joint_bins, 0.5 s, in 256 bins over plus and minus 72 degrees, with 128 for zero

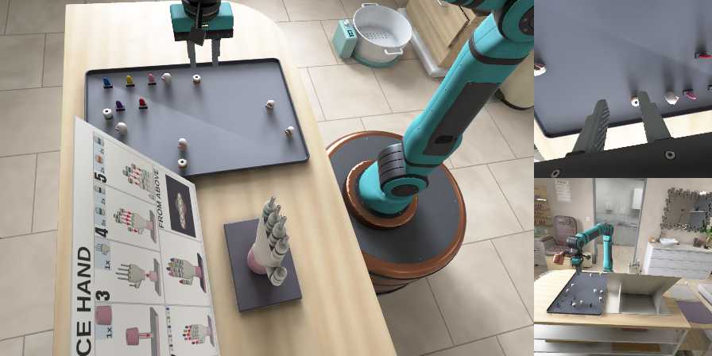R joints 18 1 96 1 84 74, 635 -187 129, 0 1 -100, 100 -3 0, 35. Camera 723 382 692, -23 -42 -88, -96 26 12

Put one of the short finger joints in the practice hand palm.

133 132 132 128 120 123 81
